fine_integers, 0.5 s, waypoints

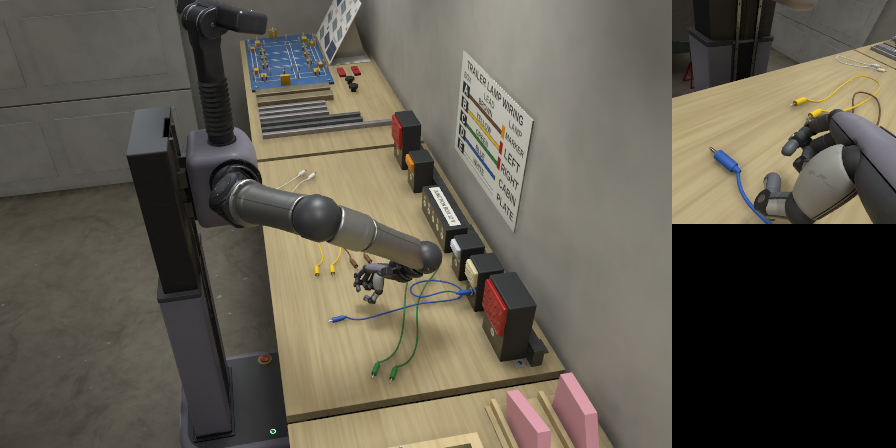R 323 -283 877, -52 -17 -84, -32 95 0, 12, tips 15 22 91, 14 57 91, 5 37 62, -8 34 55. Base. Camera 112 -1310 1845, 12 80 -59, 98 -18 -4
32279,-28279,87661,4168,-25367,1224,1228,1475,2194,9065,1445,5709,9134,535,3654,6193,-821,3363,5500,0,0,0

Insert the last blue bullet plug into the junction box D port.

30477,-27983,85595,1233,-25625,351,1224,1481,2198,9066,1449,5695,9128,536,3666,6187,-823,3438,5433,-11,4,-2
